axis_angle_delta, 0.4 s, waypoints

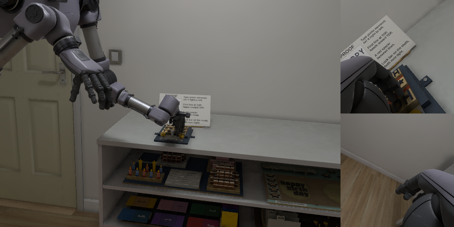R 429 -247 345, 0 0 -100, 100 0 0, 96, tips 15 -12 123, 26 105 124, 5 106 125, -16 106 122, -40 102 103. L 377 493 45, -4 25 -97, 16 -95 -26, 33, tips 11 -22 124, 23 -70 126, 5 -70 125, -11 -40 66, -27 -38 59. Base. Camera 995 -967 558, -40 88 -26, 90 43 4

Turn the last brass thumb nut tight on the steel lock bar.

right position: 0.0 0.0 0.0
left position: 2.0 1.1 0.2; rotation: 0.09 -0.14 0.99 2.3; gripper: 2.9; thumb: 0.5 -0.5 0.0; index: 0.0 0.0 0.0; middle: 0.0 0.0 0.0; ring: 0.0 -0.1 -0.1; little: 0.0 0.0 0.0
base: 0.0 0.0 0.0
